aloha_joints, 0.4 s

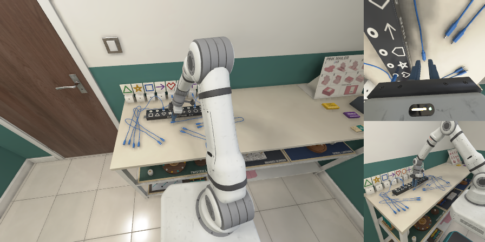R joints -10 36 106 24 40 -104, 571 147 50, -3 26 -97, -100 -9 0, 19. Torso joints 519. Base. Camera 1 143 687, 64 -6 -76, -9 -100 0
[-0.172, 0.624, 1.846, 0.414, 0.695, -1.814, 0.17, 0.519, 0.000, 0.000, 0.000]

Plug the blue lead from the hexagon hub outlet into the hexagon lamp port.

[-0.172, 0.632, 1.843, 0.416, 0.689, -1.819, 0.17, 0.519, 0.000, 0.000, 0.000]
